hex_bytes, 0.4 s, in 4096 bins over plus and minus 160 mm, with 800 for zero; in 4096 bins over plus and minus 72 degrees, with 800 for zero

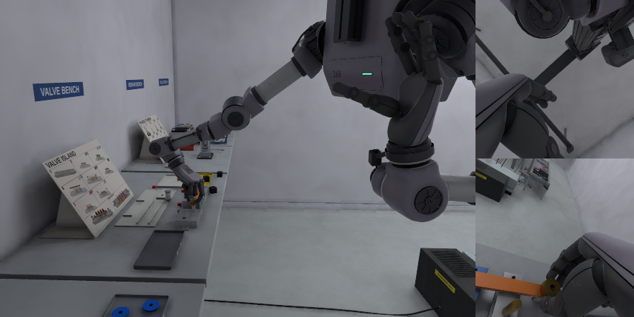R -164 459 1211, 0 100 0, 92 0 -40, 21, tips 15 28 125, 22 65 126, 5 63 125, -11 40 66, -27 38 59. L 187 -28 506, -78 -62 -3, -62 78 -3, 96, tips 15 12 123, 26 -105 124, 5 -106 125, -16 -106 122, -40 -102 103. Base. Camera 545, 0 24 97, 100 -1 0

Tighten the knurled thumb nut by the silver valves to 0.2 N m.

80780280780B807BFEF528078C57D07FE7C67E08007C77E08037FB7DC8038017D9800800800800800800000800800800800800800800800800800800800800800800800800800
